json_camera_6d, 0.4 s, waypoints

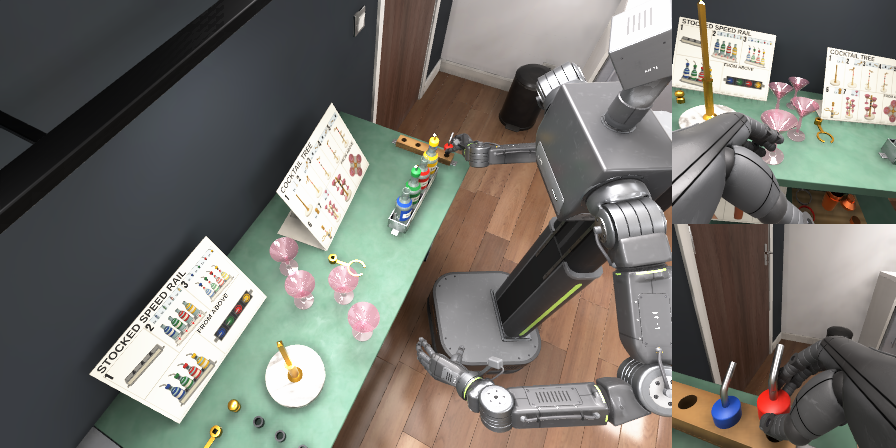R 434 -295 1517, -49 9 87, 51 -78 37, 23, tips 13 19 105, 20 53 105, 5 56 106, -8 34 48, -18 34 44. L 261 302 992, 15 -29 94, 98 13 -12, 81, tips 13 11 103, 17 -89 104, 3 -90 105, -10 -90 102, -24 -88 86. Base. Camera 1205, -3 -54 -84
{"right": {"position": [0.434, -0.295, 1.517], "rotation": [-0.713, -0.617, -0.333, 0.505, -0.782, 0.366], "gripper": 0.023, "thumb": [0.013, 0.019, 0.105], "index": [0.020, 0.053, 0.105], "middle": [0.005, 0.056, 0.106], "ring": [-0.008, 0.034, 0.048], "little": [-0.018, 0.034, 0.044]}, "left": {"position": [0.261, 0.302, 0.992], "rotation": [0.091, -0.947, -0.309, 0.984, 0.133, -0.117], "gripper": 0.081, "thumb": [0.013, 0.011, 0.103], "index": [0.017, -0.089, 0.104], "middle": [0.003, -0.090, 0.105], "ring": [-0.010, -0.090, 0.102], "little": [-0.024, -0.088, 0.086]}, "base": [0.000, 0.000, 0.000]}

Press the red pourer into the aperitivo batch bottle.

{"right": {"position": [0.418, -0.364, 1.445], "rotation": [-0.801, -0.382, -0.462, 0.171, -0.884, 0.435], "gripper": 0.007, "thumb": [0.014, 0.035, 0.101], "index": [0.019, 0.049, 0.104], "middle": [0.005, 0.047, 0.103], "ring": [-0.009, 0.035, 0.047], "little": [-0.018, 0.034, 0.043]}, "left": {"position": [0.261, 0.302, 0.992], "rotation": [0.090, -0.947, -0.309, 0.984, 0.132, -0.118], "gripper": 0.081, "thumb": [0.013, 0.010, 0.103], "index": [0.017, -0.089, 0.104], "middle": [0.004, -0.089, 0.105], "ring": [-0.010, -0.090, 0.102], "little": [-0.024, -0.087, 0.086]}, "base": [0.000, 0.000, 0.000]}
